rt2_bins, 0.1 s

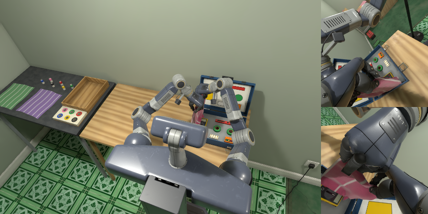R 619 63 246, 28 10 -96, -1 99 11, 0, tips 15 36 125, 22 51 126, 8 50 125, -10 43 56, -22 42 51. L 511 64 248, 13 11 -98, -1 99 11, 0, tips 13 -35 124, 24 -48 125, 4 -50 125, -10 -43 56, -22 -42 51. Base. Camera -332 -156 1250, 59 32 -74, 37 -92 -10

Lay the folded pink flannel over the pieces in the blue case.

0 129 115 118 124 128 128 255 128 128 128 128 128 128 128 128 128 128 128 128 128 128 128 128 115 118 124 128 128 255 128 128 128 128 128 128 128 128 128 128 128 128 128 128 128 128 128 128
